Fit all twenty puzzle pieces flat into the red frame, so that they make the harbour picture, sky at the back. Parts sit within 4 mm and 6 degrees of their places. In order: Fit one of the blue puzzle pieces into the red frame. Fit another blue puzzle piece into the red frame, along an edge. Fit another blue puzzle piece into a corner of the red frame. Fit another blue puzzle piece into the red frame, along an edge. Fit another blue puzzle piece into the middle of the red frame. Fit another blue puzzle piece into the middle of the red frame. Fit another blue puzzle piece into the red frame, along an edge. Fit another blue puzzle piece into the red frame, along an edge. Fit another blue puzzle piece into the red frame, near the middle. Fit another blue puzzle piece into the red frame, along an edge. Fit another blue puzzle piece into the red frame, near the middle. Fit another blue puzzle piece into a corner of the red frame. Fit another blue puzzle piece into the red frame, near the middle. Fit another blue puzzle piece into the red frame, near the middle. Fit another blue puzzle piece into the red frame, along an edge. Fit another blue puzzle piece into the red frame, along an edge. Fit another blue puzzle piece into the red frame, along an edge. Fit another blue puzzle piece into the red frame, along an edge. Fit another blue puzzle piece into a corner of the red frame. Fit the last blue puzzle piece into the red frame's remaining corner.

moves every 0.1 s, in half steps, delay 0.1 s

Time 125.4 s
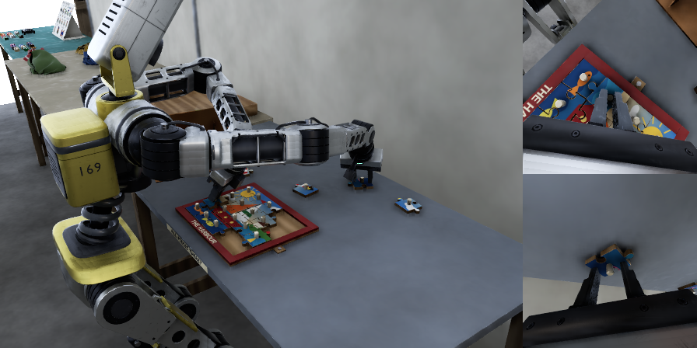C526 R567665575515587547405500531034e520599490 L459662550455585526549500587010e456588596

L498500502
L496502500
L498504500
L500506500
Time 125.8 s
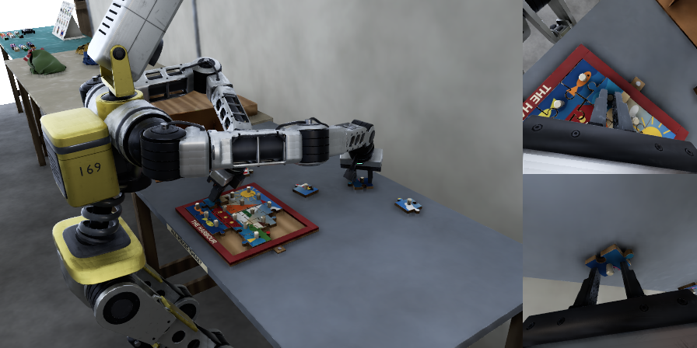C526 R567665575515587547405500531034e520599490 L459662550455585525549500587010e456588596

L500510500
L500510500
L500506500
hold
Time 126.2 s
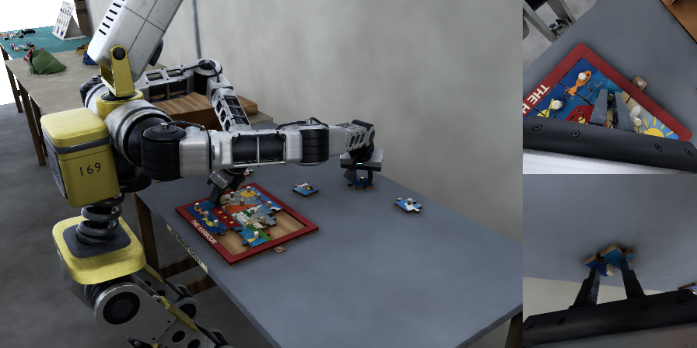C526 R567665575515587547405500531034e520599490 L459664550455585526549500587010e456589596

hold
R500500500500500500466 L500502500500500500524
R500496500500496500500 L500498500
R498474500500480500500 L500472500498500496500
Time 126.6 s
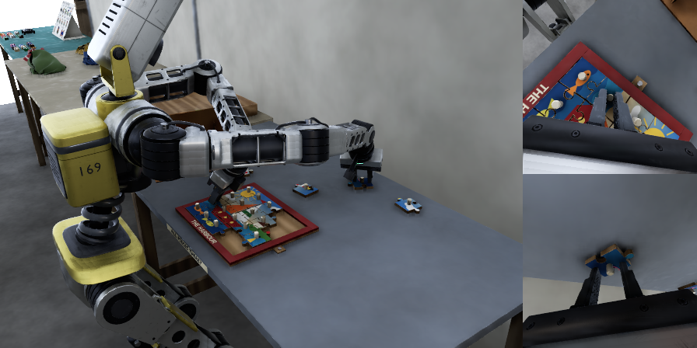C526 R567665575515587547405500531017e520599490 L459664550454585526549500587028e456589596

R494452498500458500500 L503446508497500492500
R471442480500434500500 L513444547495500490500
R443448462498418500500 L526456588493500489500e445458572
R426464446500412500500 L532474609493500487500e432468579
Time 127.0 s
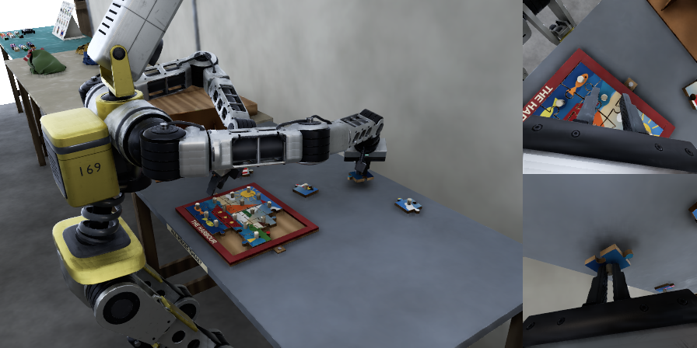C526 R564657573501587550400500501010e521598489 L460655554459588524549500587034e453583602

R414484440500408500500 L534492617493500485500e431484571
R408498435500408502500 L533502619493500487500e431496563
R408500435498408502500 L535504619493500487500e434498553
R409500433498408500500 L532512609495500486500
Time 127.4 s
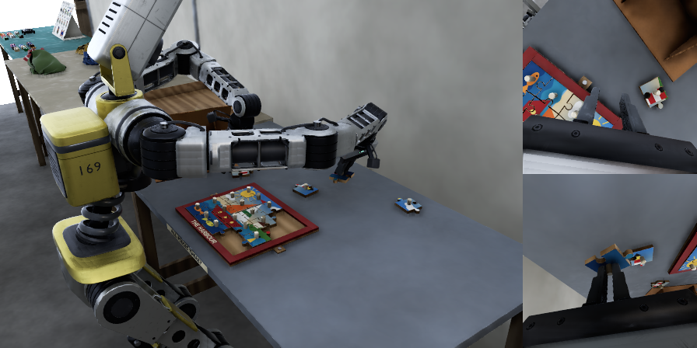C526 R546652561470587540421501439010e523596480 L468652579468593518549501587034e438579618

R411502431498408500500 L527522596495500488500
R411502431498410502500e503496490 L519528568497500492500
R411502433498410502500e501490488 L513528541498500494500
R411502431498408500500 L507518517
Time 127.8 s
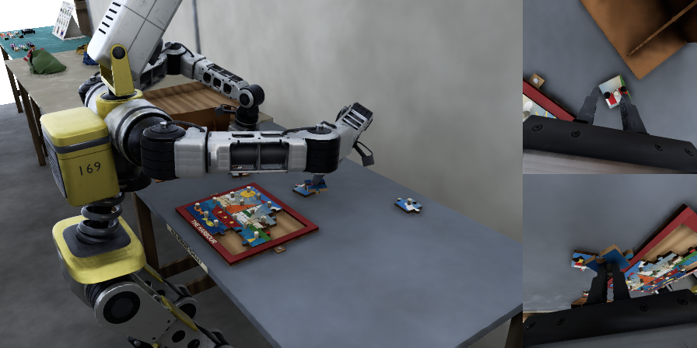C526 R527652547452587512477500403010e524596475 L474656599476596513549500587034e428581625

R413502431498408500500
R413502433498408500500
R413500433498410500500
R413500433498410500500e499494508
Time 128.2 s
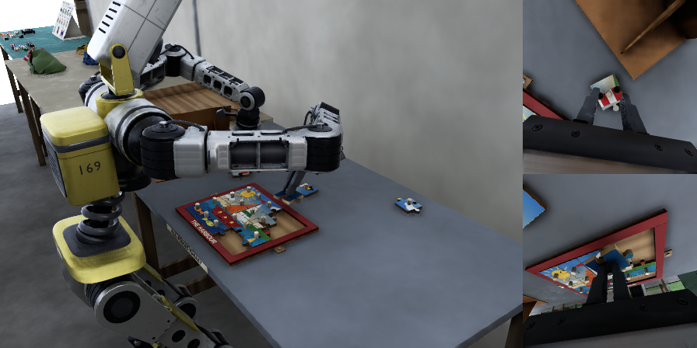C526 R505652532458587475552500414010e524595474 L475658601477596513549500587034e427582626

R413502433498410500500e499492514
R413502433500408500500e498482522
R414504436500410500500e495474538
R420508440498416500500e492484550
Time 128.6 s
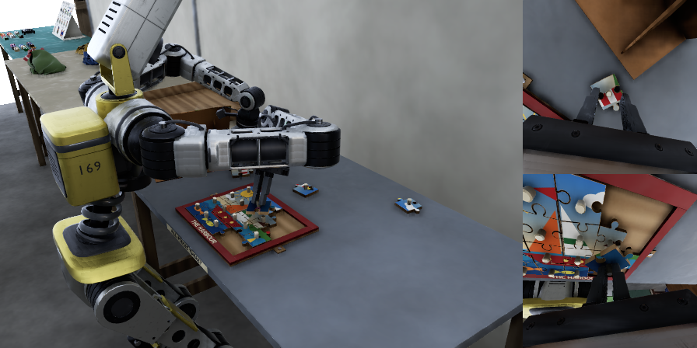C526 R489652519480587456591500458010e524593477 L475658601477596513549500587034e427582626

R430514447498424500500e488498557
R449518460498442502500
R466520475500462502500e489500539
R483530489500482500500e492494529
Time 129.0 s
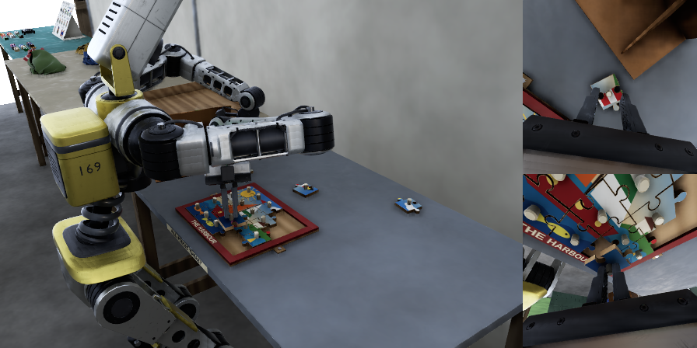C526 R474655509507587451599500513010e522591487 L475658601477596513549500587034e427582626

R494536498500494500500e497500516
R500524500
hold
R500500500
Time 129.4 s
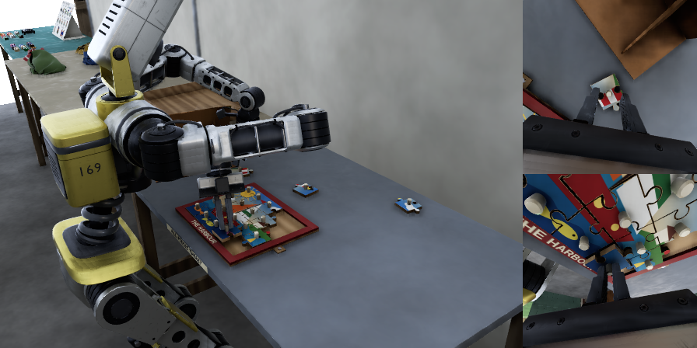C526 R472661507511587451598500522010e520591492 L475658601477596513549500587034e427583626

hold
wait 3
L498500502
hold
hold
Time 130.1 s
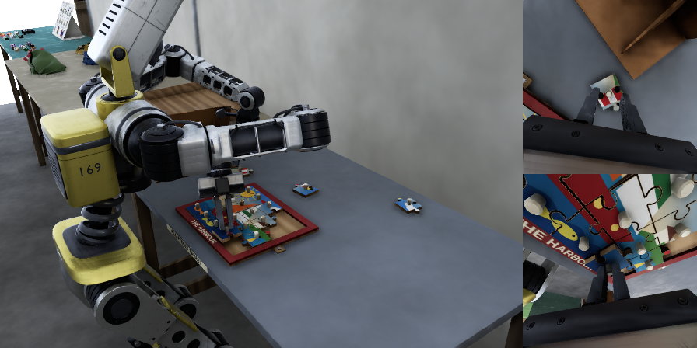C526 R472661507511587452598500522010e520591492 L475658601477596513549500587034e427583626

hold
R500502498 L500516500
L502530500498500500500
R502504498 L502532500
